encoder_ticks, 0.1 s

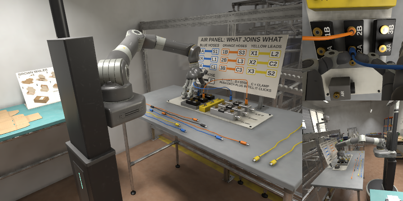R joints -45 72 -65 74 -102 -85 13, 702 82 74, -5 -18 -98, -99 12 3, 6, tips 0 -16 158, 30 108 170, 0 13 161, -30 95 176. Torso joints 809. Base. Camera -375 -801 521, 58 75 -32, 77 -63 -8
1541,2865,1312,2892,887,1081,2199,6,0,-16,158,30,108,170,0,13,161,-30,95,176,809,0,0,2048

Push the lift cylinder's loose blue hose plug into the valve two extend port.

1541,2866,1312,2892,888,1082,2198,0,0,-3,149,30,112,168,0,-8,145,-30,103,172,809,0,0,2048
